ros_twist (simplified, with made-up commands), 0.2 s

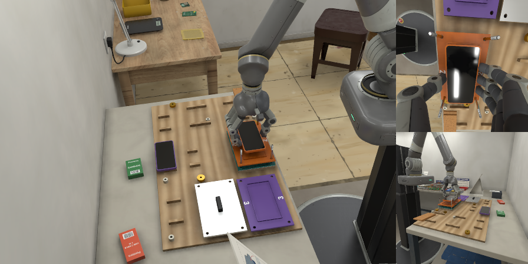R 463 12 90, 2 0 -100, 99 15 2, 66, tips 0 -46 176, 30 43 178, 0 43 178, -30 43 178. Base. Camera 560 1025 966, 6 -76 -65, -100 -2 -7

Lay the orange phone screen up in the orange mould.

twist: {linear: {x: 0.000, y: 0.000, z: -0.046}, angular: {x: 0.00, y: 0.00, z: 0.00}}
gripper: {position: 0.052}
thumb: {thumb_x: 0.000, thumb_y: 0.000, thumb_z: 0.000}
index: {index_x: 0.000, index_y: 0.000, index_z: 0.000}
middle: {middle_x: 0.000, middle_y: 0.000, middle_z: 0.000}
ring: {ring_x: 0.000, ring_y: 0.000, ring_z: 0.000}
cmd_vel: {linear: {x: 0.000, y: 0.000}, angular: {z: 0.00}}
